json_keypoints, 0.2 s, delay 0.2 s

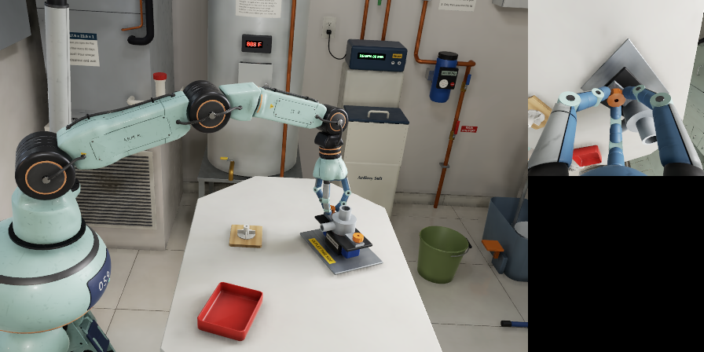R 651 254 94, 11 -13 -99, 65 -74 17, 22, tips 0 -18 146, 16 11 146, -17 10 147. Base. Camera 474 -980 807, -1 89 -45, 100 4 5
{"arm": {"points": [638.7, 270.1, 212.4, 637.7, 269.5, 90.6, 664.9, 238.8, 97.7], "thumb": [0.0, -17.7, 145.7], "index": [15.5, 10.6, 146.1], "middle": [-17.5, 9.7, 147.2]}, "base": [0.0, 0.0, 0.000]}

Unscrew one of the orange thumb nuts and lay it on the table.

{"arm": {"points": [638.9, 269.9, 212.8, 638.0, 253.6, 93.1, 664.5, 254.1, 95.8], "thumb": [0.0, -8.5, 142.4], "index": [4.2, 0.4, 139.8], "middle": [-1.3, 2.6, 138.2]}, "base": [0.2, 0.0, 0.000]}
